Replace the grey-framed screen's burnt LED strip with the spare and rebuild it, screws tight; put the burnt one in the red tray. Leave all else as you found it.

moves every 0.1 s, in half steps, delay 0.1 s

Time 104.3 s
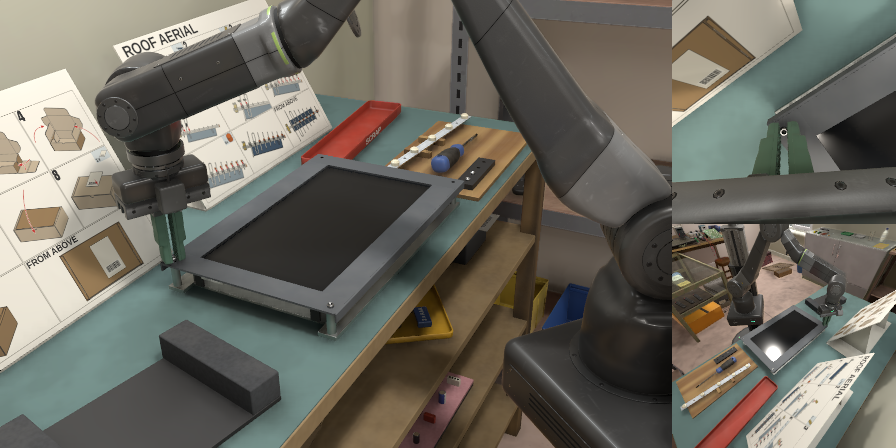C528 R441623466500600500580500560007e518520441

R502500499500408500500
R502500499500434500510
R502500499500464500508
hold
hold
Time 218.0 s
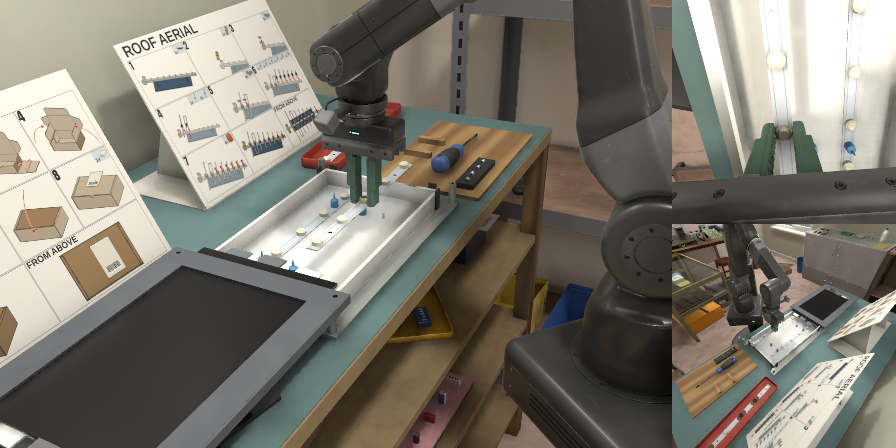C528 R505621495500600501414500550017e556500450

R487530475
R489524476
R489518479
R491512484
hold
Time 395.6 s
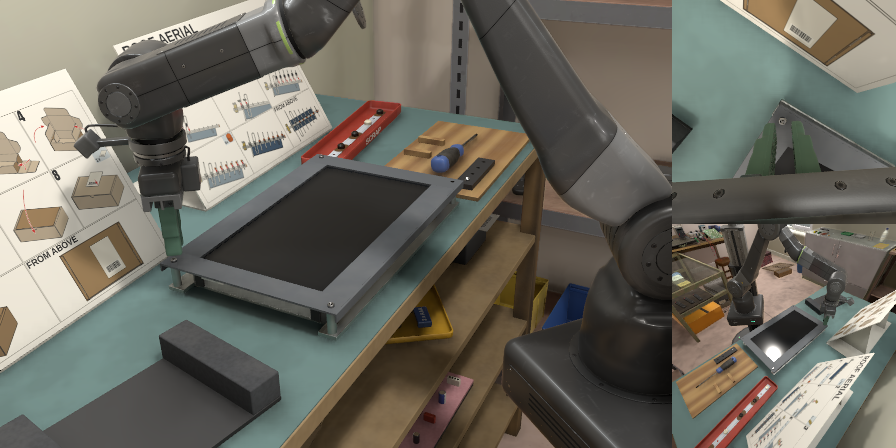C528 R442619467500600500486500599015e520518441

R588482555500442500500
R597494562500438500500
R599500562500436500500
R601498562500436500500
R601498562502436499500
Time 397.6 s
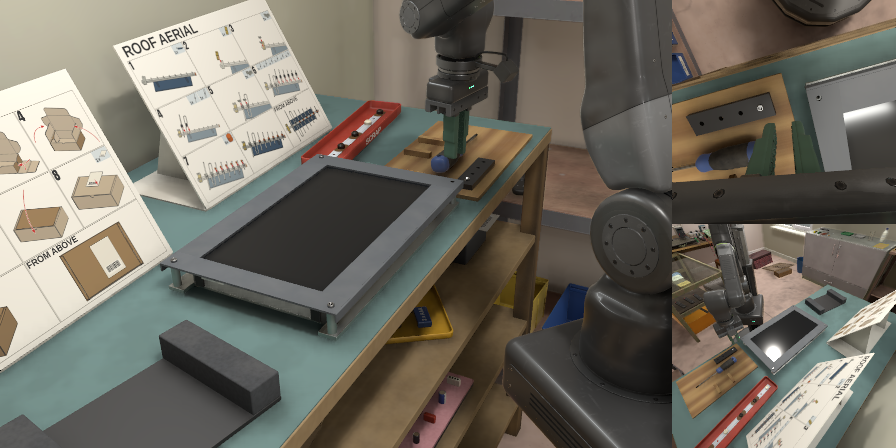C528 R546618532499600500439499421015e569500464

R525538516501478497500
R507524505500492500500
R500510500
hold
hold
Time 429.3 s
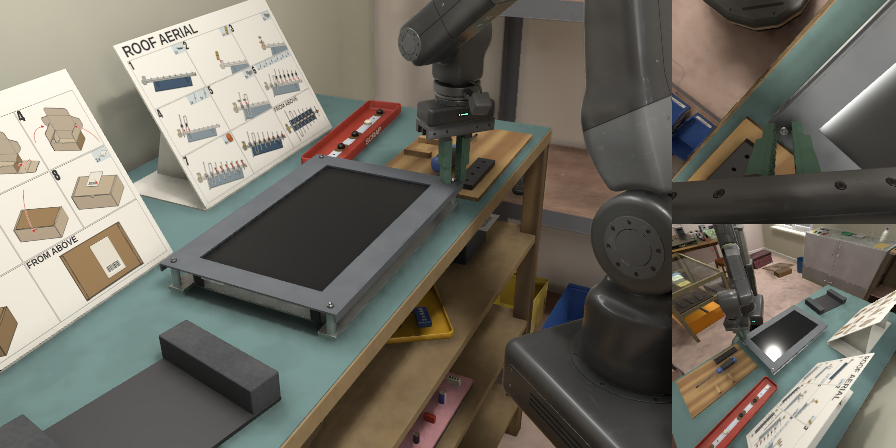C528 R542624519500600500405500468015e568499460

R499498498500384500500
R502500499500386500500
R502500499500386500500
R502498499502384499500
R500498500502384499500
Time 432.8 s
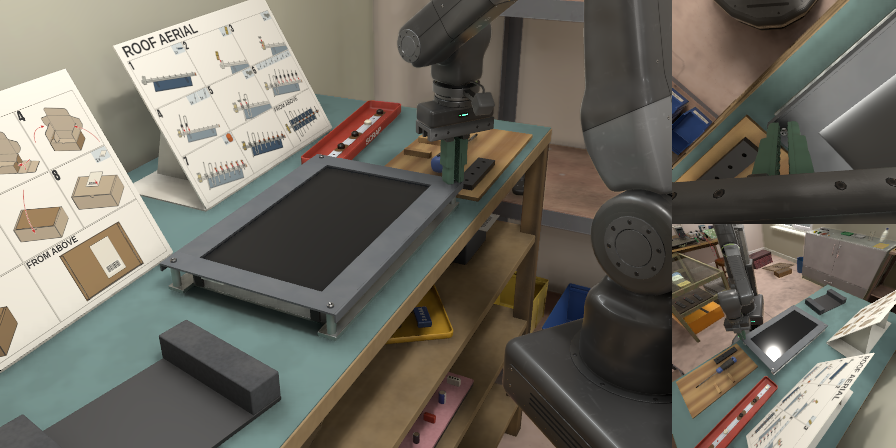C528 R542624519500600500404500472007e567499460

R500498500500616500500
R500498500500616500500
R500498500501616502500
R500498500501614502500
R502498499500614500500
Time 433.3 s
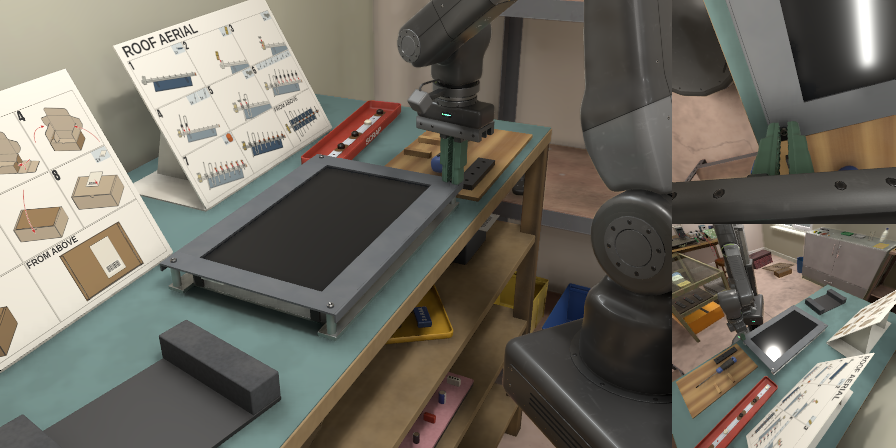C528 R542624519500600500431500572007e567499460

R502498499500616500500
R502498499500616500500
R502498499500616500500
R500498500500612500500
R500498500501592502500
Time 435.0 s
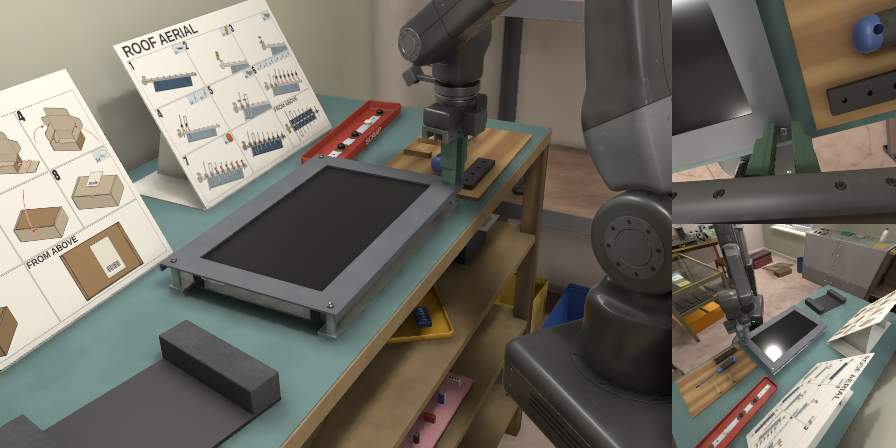C528 R542624519500600500567500575015e568499460

R499460507504454507500
R498470513505418513526
R498478517505398518500
R498480517503392519500
R497480515501390518500
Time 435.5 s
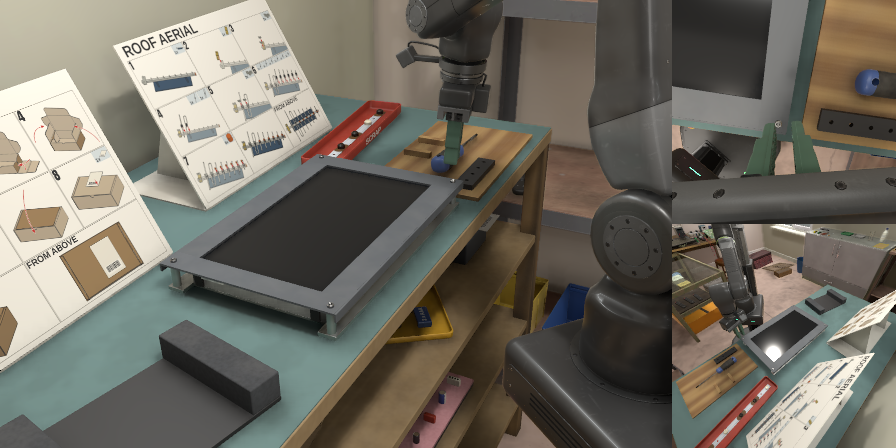C528 R541615522491600500519502598015e573497456

R498480513496390518500
R500484513491390516500
R503488514489390513500
R504494516485390510500
R507496517483390507500
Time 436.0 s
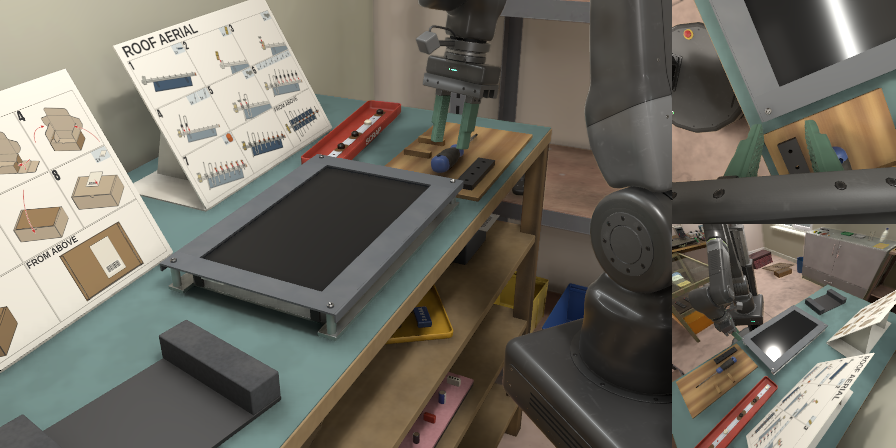C528 R541611526483597482433502574041e571500465

R509498520482390505500
R510498519481390503500
R512498523483390498500
R514498526485390492500
R515498528484392488500
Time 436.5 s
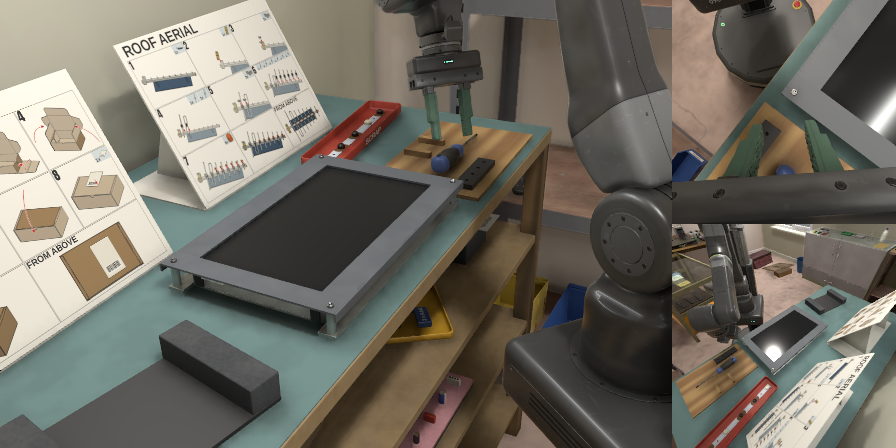C528 R543610532510591461402502479041e560508480

R514498531488392486500
R513496534488390486500
R513496536490390485500
R508498541498390483500
R505496543504390482500
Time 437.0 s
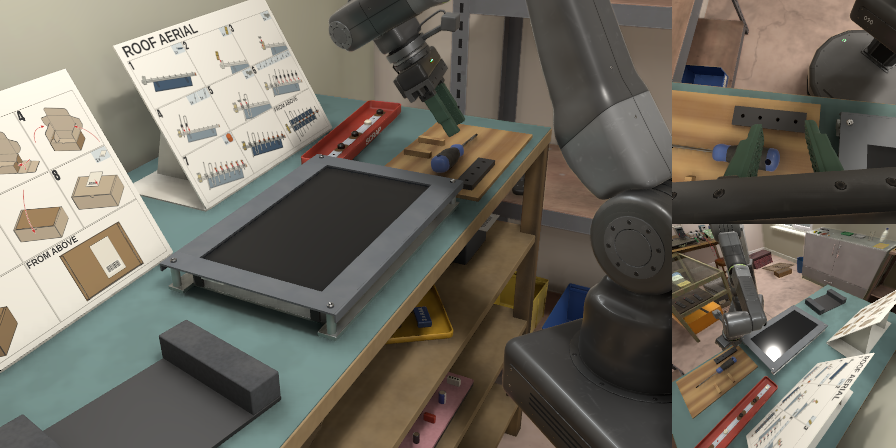C528 R547610542556582488477501403041e550512480

R501494545508392482500
R499496544509394484500
R498496538509402486500
R495496530508416489500
R495498516505442493500
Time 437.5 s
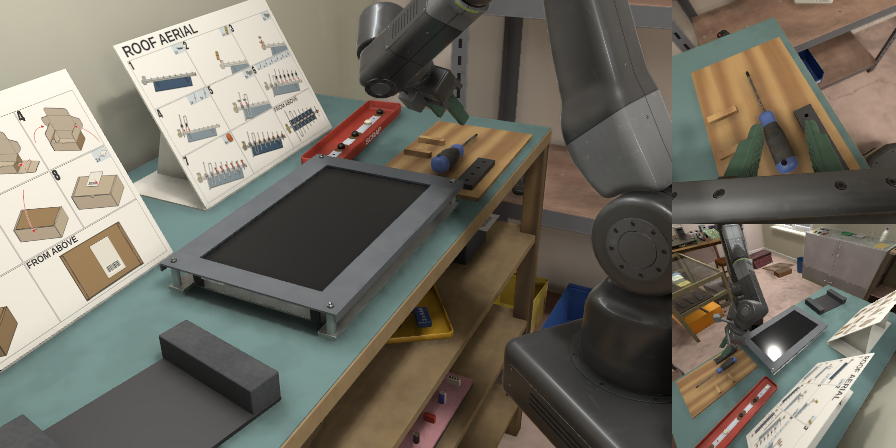C528 R547609554550571549569501428041e555506470

R497500506504468498500
R499500503501486502500
hold
R502498499500500500500
hold
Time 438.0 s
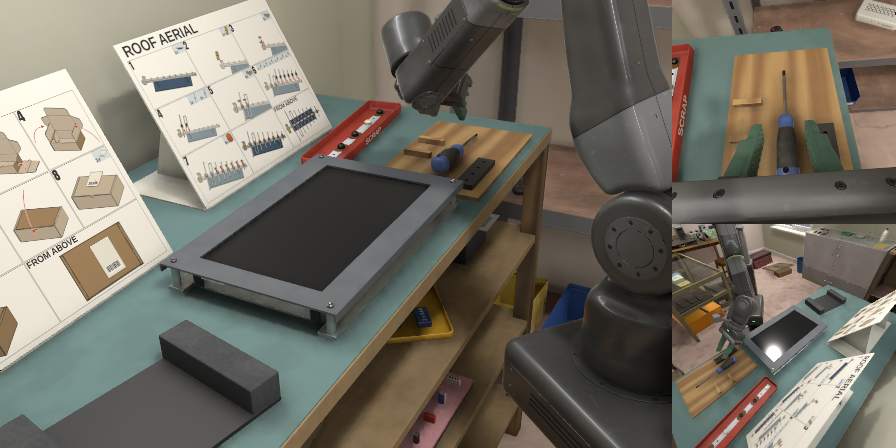C528 R545609556536568564587500452041e560503467

R502502499
R502516499
R502534499500502500500
R500550500
R500558500500502500500
R499556498
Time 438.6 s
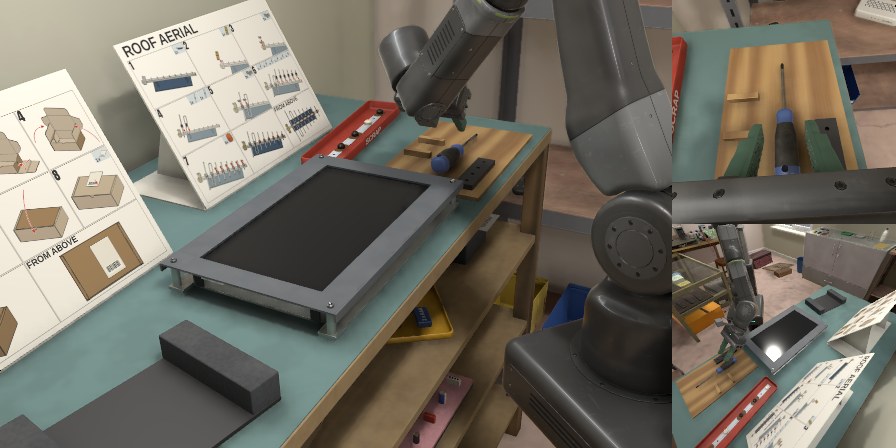C528 R545615556536568563587500451041e557506472

R501550497501502502500
R502542499
R502536499
R501526497
R501516497
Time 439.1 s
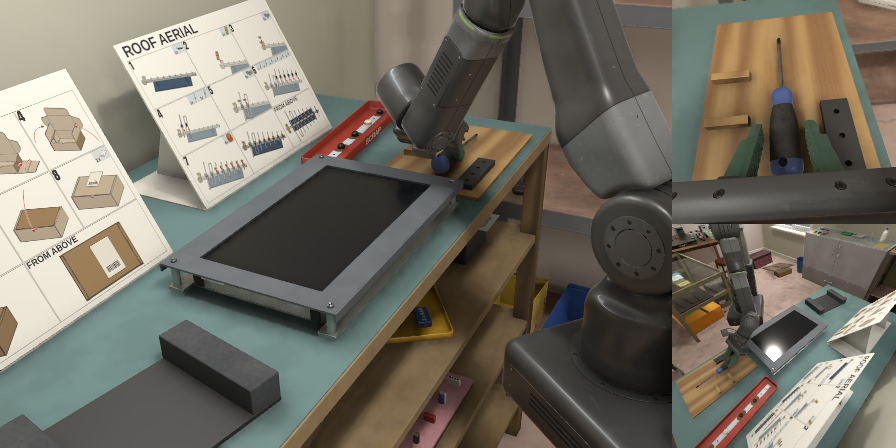C528 R545628557537568563586500449041e551512481

R502508499
hold
hold
R500496500500500500460
hold
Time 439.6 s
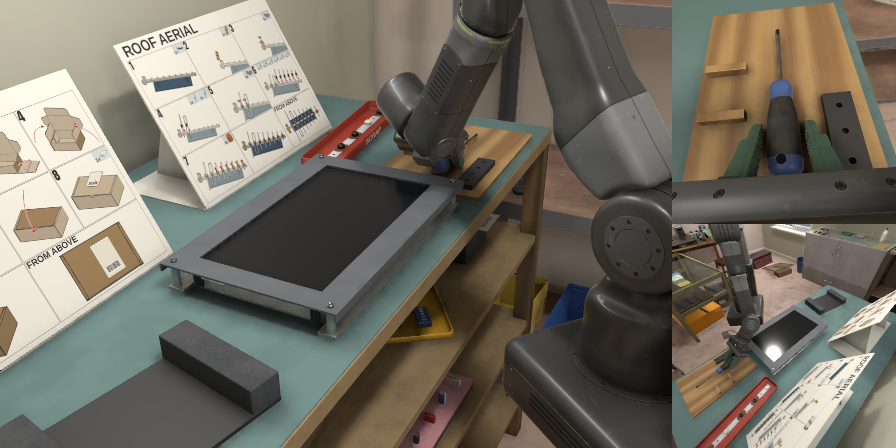C528 R545631556537568563586500450041e550513482

R501498497
hold
hold
hold
R502478499
R502456499
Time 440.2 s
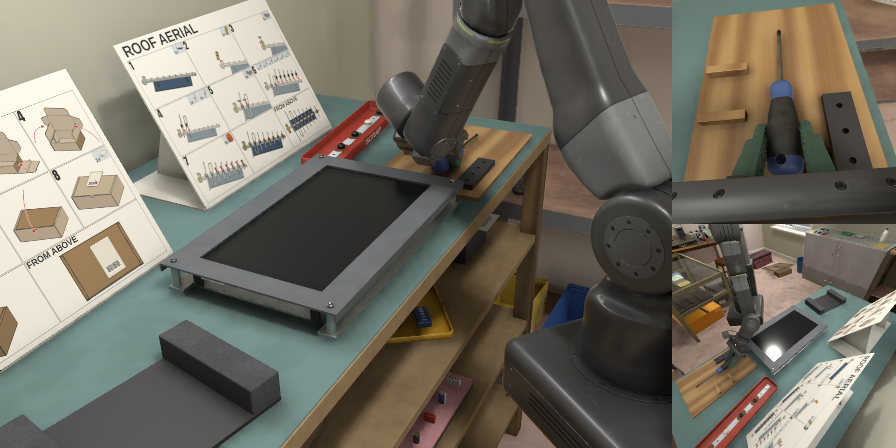C528 R545631556537568563586500450032e550513482

R496438497498502501500
R487430498497504504500
R460428497490514512500
R431428494482524521500
R405432492473530530500
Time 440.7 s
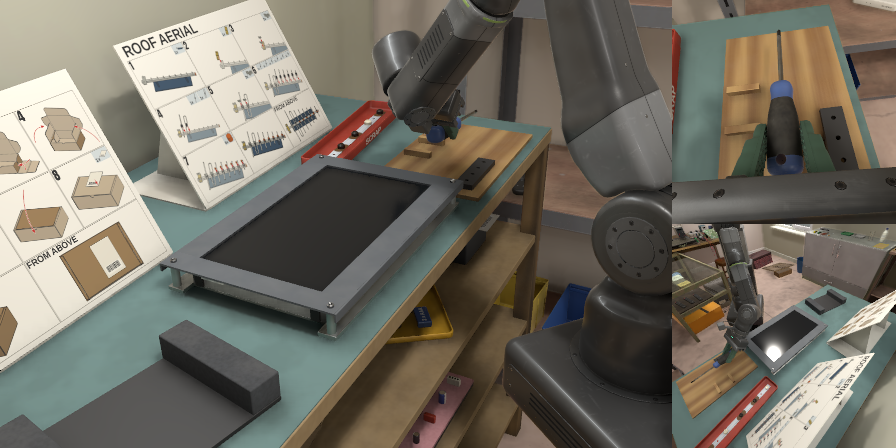C528 R541615556537572559584502445032e555506472

R397434494469534535500
R398438500467536536500
R404440506466536539500
R406438512464540542500
R412434513462544548500
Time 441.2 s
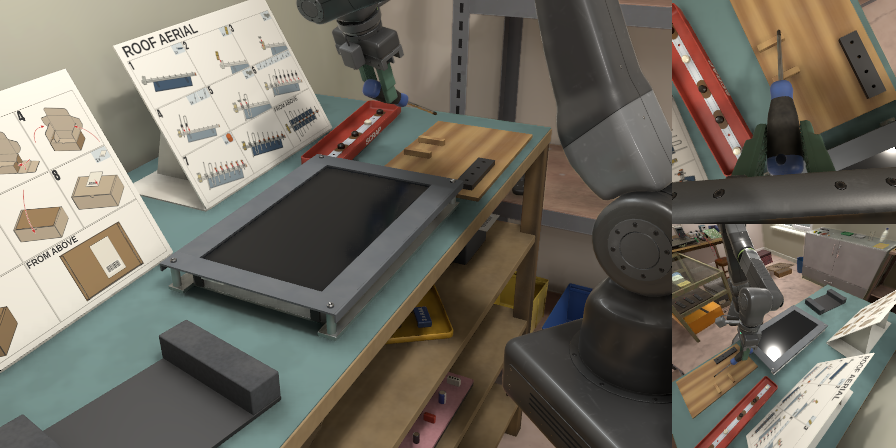C528 R515598556523594524561506421032e550508472

R425440508470546555500
R442446497482546560500
R457452487491546559500
R466462484493546558500
R471474479490544558500
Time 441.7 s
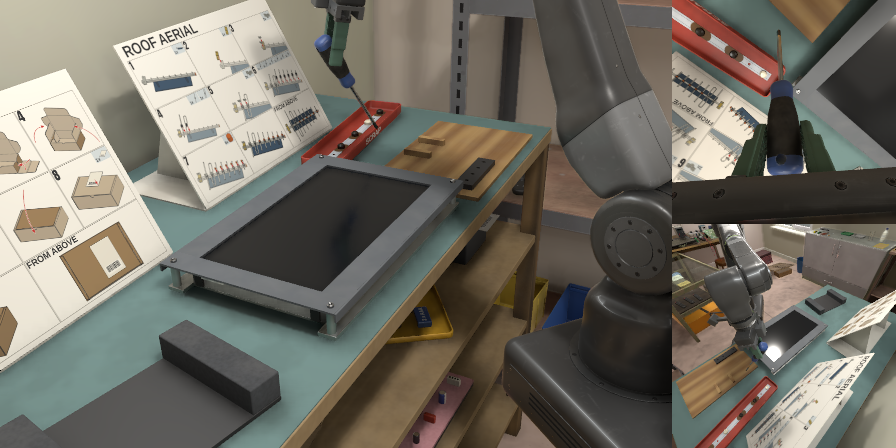C528 R495583556477597501522506403032e553509476

R479482477491544555500
R487496480494536544500
R495510482495524530500
R500522491497512515500
R503526496
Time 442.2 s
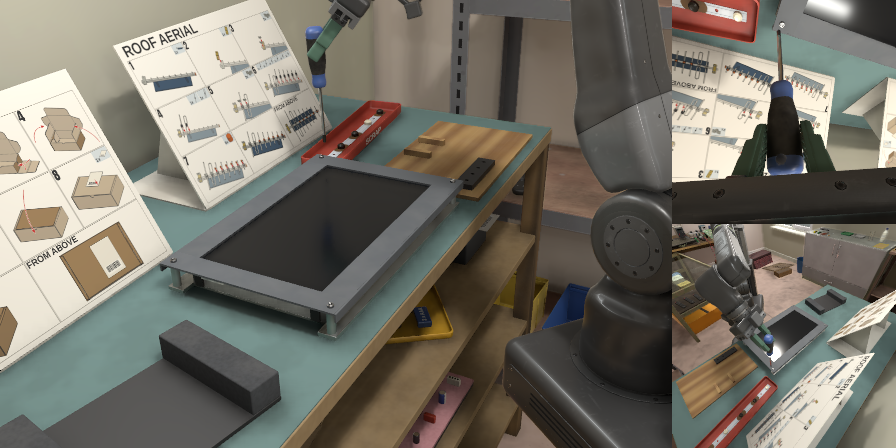C528 R488580550438578509487501401032e564502467

R504522498
R502516499
R502510499
R502508499
hold
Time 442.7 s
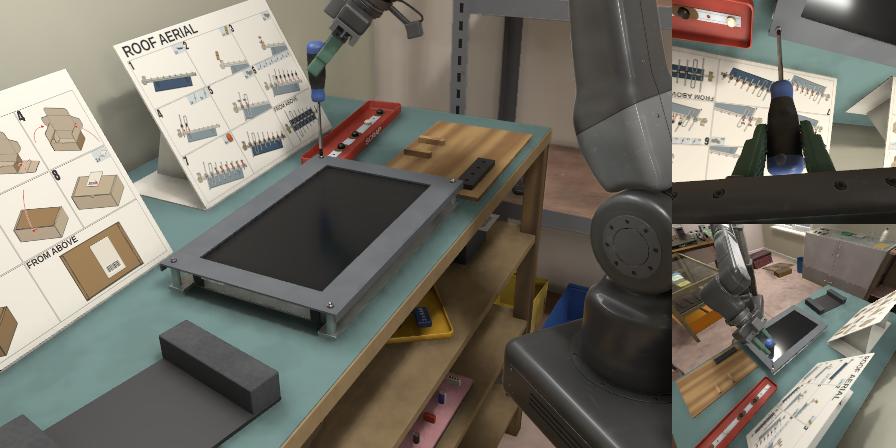C528 R488585550437577509486500401032e564502468

hold
hold
R500504500500514500500
R500502500500528500500
R500504500500534500500
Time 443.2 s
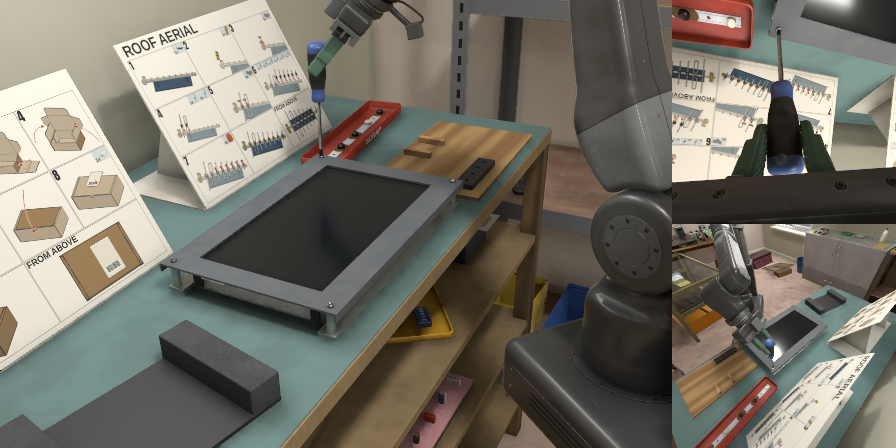C528 R488585550437577510484500401032e564502467

R503504501500534500500
R503504501500534500500
R501504502500536500500
R501504502498538501500
R503504501498538501500
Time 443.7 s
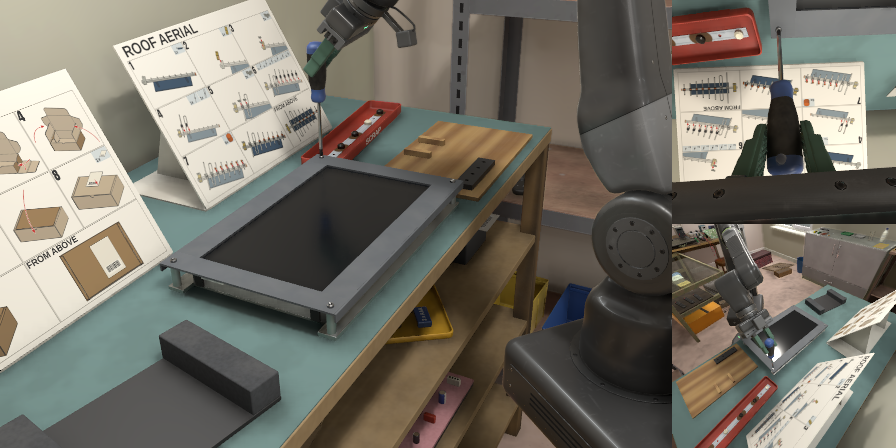C528 R488585550444577531452501412032e564500460

R503504501500538500500
R503504501500536500500
R503504501498536501500
R503504501498536501500
R501504502498530501500
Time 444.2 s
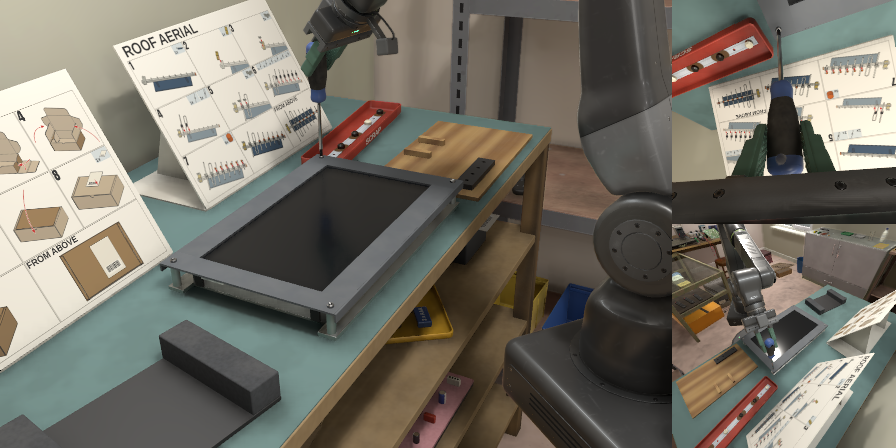C528 R489585551457577547427501432032e563499456

R501504502498524501500
hold
hold
hold
R502496499501496502500
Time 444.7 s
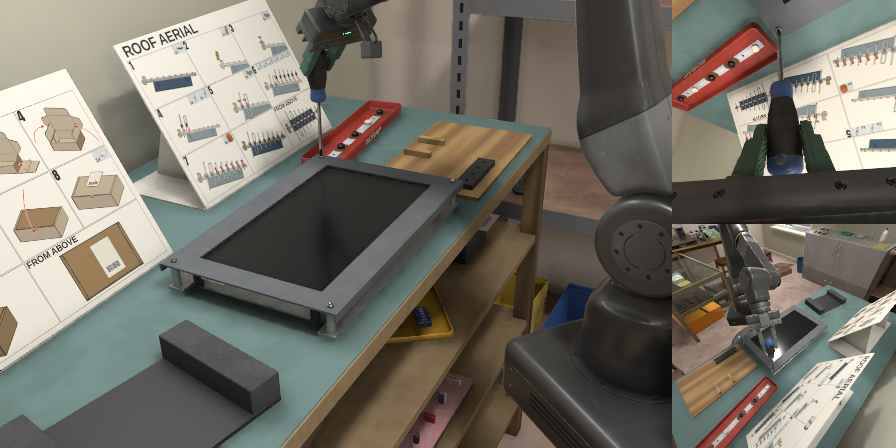C528 R489585551465577553417501444032e561500456

R502486499501490502500
R499470498501490502500
R495464487500490500500
R477474458500480500500
R458488425500466500500
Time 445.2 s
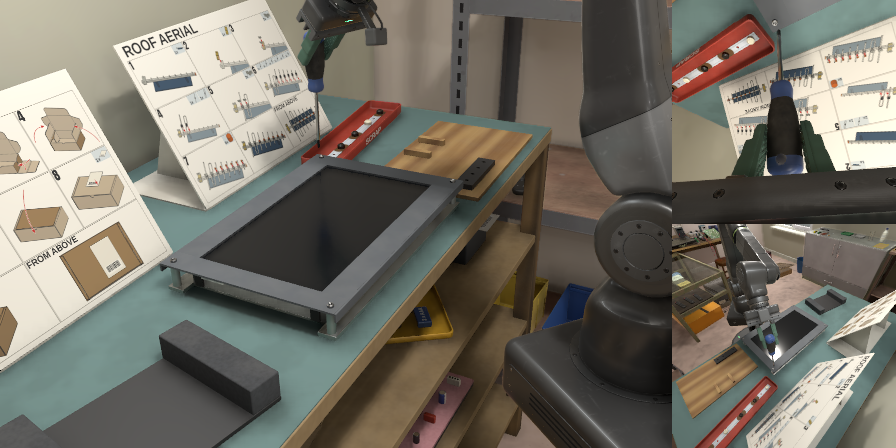C528 R488580549459577550423501436032e564499454

R441494398500452500500
R430496379500444500500
R426496370500440500500
R426498367498438501500
R426496370498438501500
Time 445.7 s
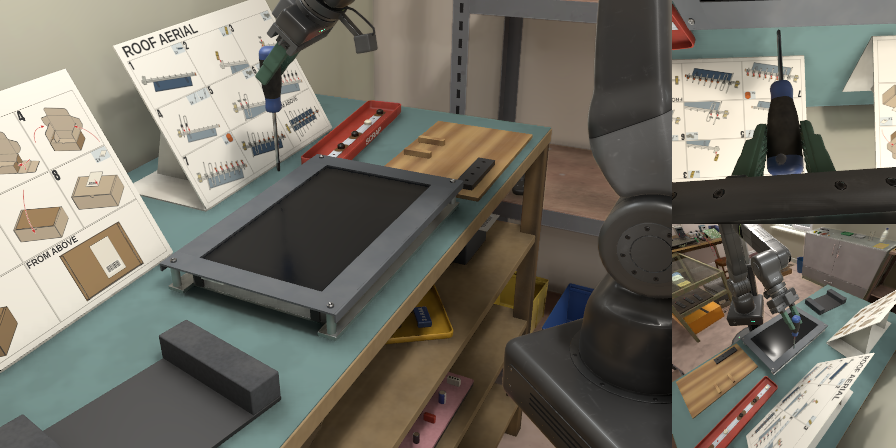C528 R470579519441577526461501408032e567497447

R426496370500438500500
R427496369500438500500
R427496369498438501500
R430496374498440501500
R436498385498444501500
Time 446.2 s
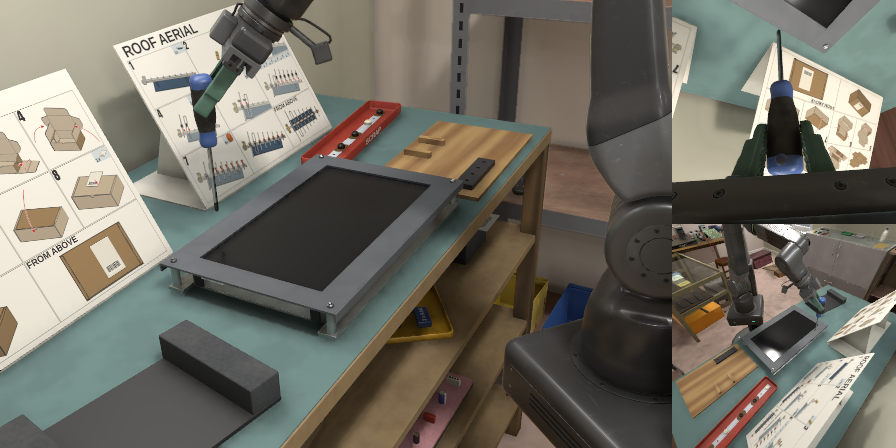C528 R450579484437577490517501401032e562498444

R449502405498456501500
R463508431500468500500
R483518464500482500500
R495528487
R502522499
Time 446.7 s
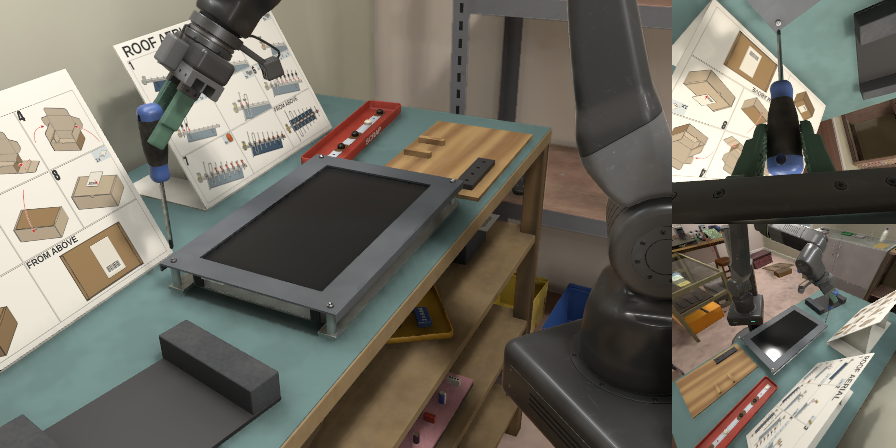C528 R439582465443577471546500411032e552501444

R503516501
R503512501
R500510500
hold
hold
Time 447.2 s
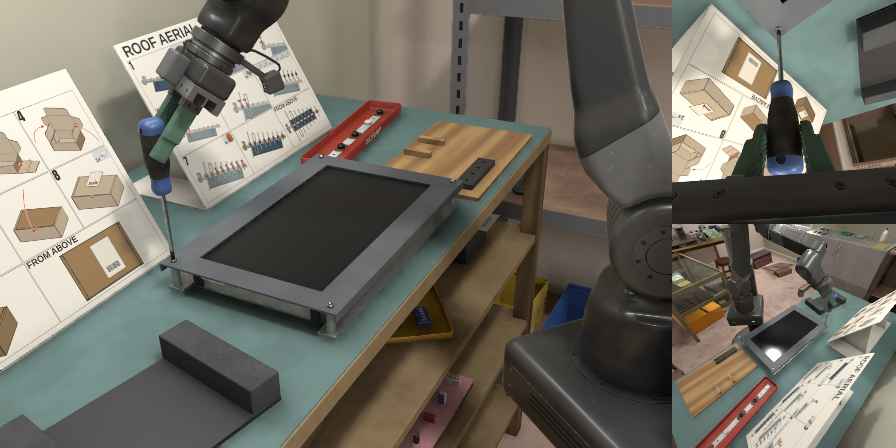C528 R439585465443577471546500411032e550501445

R500502500499512503500
R500502500499526503500
R500502500501532502500
R500504500500534500500
R499504503498536501500
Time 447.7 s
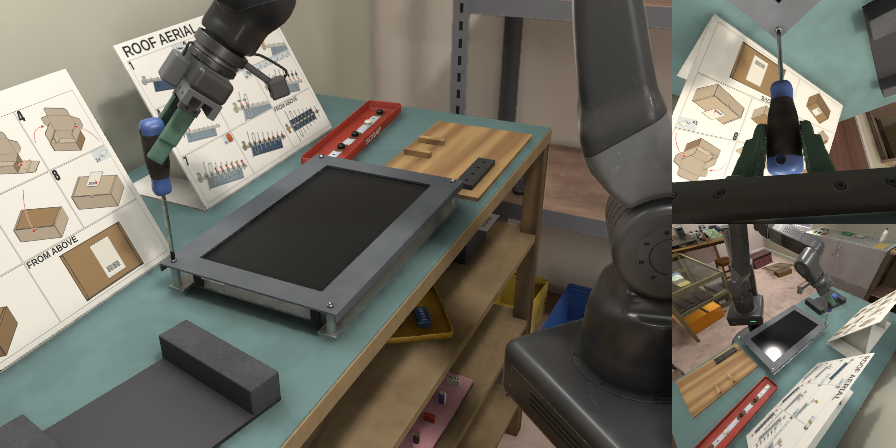C528 R439585465439577482529501404032e552500442

R499504503498538501500
R501504502498538501500
R501504502498538501500
R501504502498538501500
R501504502498538501500
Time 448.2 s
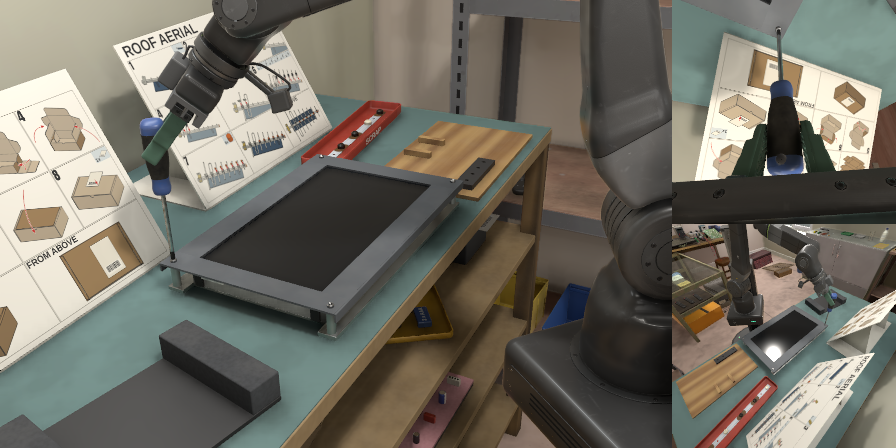C528 R439585465436577503497501400032e555499438

R501504502498538501500
R501504502498536501500
R501504502498530501500
R499504503498522501500
R499504503498514501500
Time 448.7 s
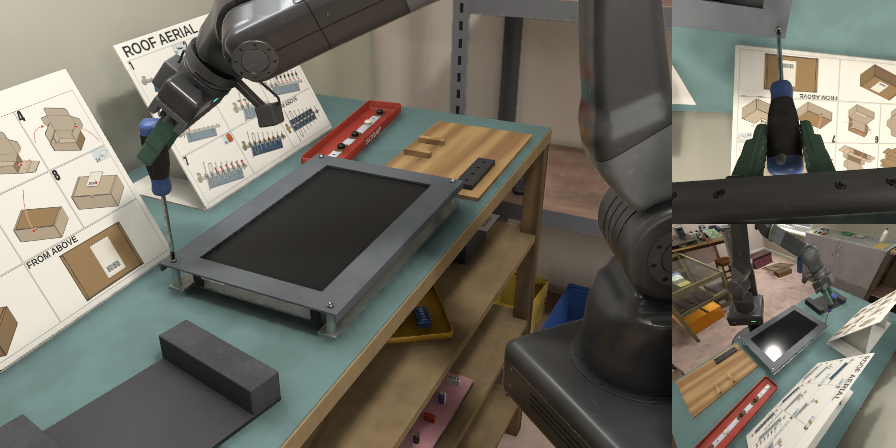C528 R439585466439577521469501405032e555499435

hold
R501504502
hold
R501502502
R501496502498496501500
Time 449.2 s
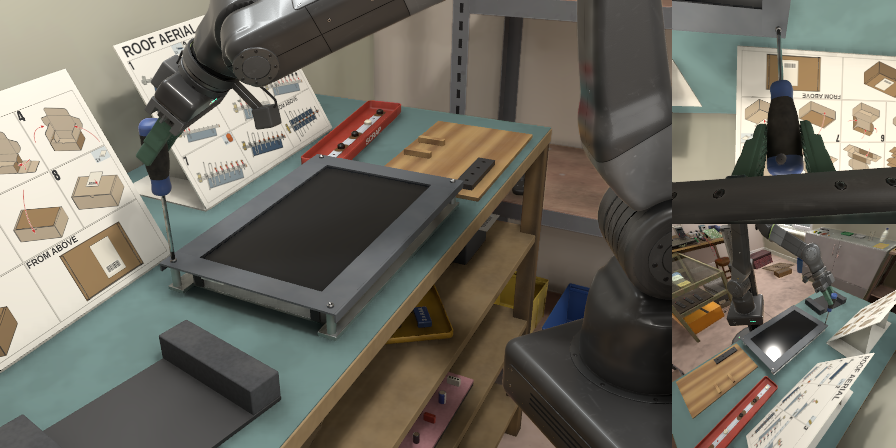C528 R439585466440577523466502406032e554499435

R503486501498490501500
R504470500
R513464495501500502500
R542474477500512500500
R573488459500522500500
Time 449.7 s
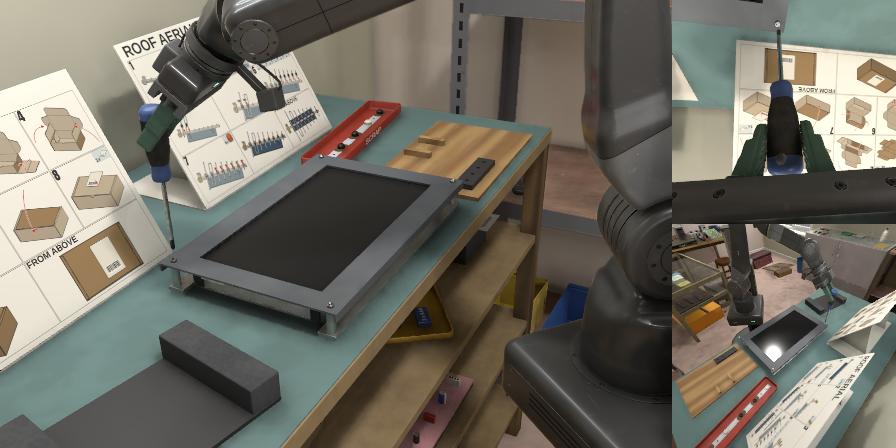C528 R440581465439577520470501405032e558498435

R598492445500530500500
R610496439500534500500
R614498434498536501500
R614498434498538501500
R615498436499538498500
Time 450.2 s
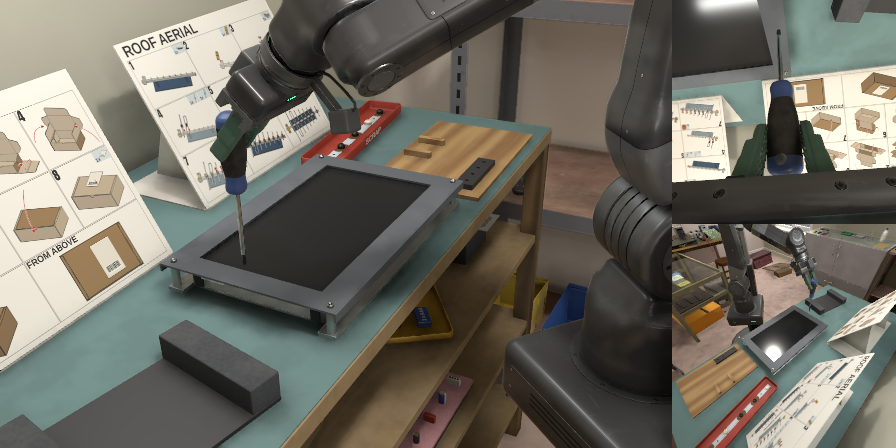C528 R469579449447576538442501418032e579494432

R610500439499536498500
R588506453499528498500
R562512467499520498500
R532522483
R511528494499504498500
